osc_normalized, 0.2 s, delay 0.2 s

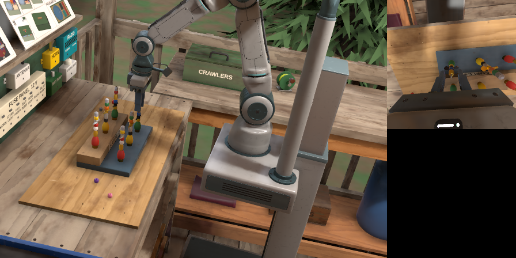R 448 71 135, -1 0 -100, -9 100 0, 30. Base. Camera 0 1448 865, 16 -86 -48, -96 -25 14

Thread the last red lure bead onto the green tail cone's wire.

[0.098, -0.110, 0.116, 0.000, -0.003, 0.033, 0.45, 0.000, 0.000, 0.000]
